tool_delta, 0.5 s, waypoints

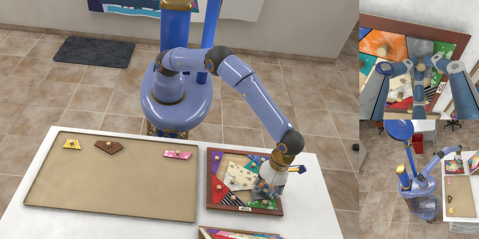R 353 836 497, 0 100 -1, -41 -1 -91, 8, tips 0 -10 146, 13 7 146, -10 6 146. Base. Camera 1788, 5 72 70, 100 -7 0

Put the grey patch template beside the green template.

R500499507500500500492t500507496i488494494m511495494 B500500500
